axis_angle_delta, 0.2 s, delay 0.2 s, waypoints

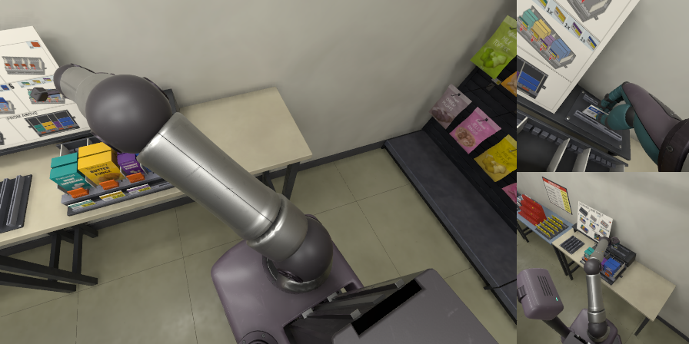R 737 261 151, 18 -3 -98, 97 -16 18, 0, tips 14 41 125, 24 53 126, 6 55 125, -10 41 57, -21 41 52. Base. Camera 4 123 693, 45 -24 -86, -47 -88 0

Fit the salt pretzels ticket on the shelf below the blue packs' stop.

position: -10.8 -0.9 1.8; rotation: -0.15 -0.99 -0.06 5.7; gripper: 0.0; thumb: 0.2 1.3 -0.4; index: -0.1 -0.7 -0.2; middle: 0.0 -0.5 -0.3; ring: -0.1 0.1 -0.2; little: 0.0 0.0 0.0
base: 0.0 0.0 0.0
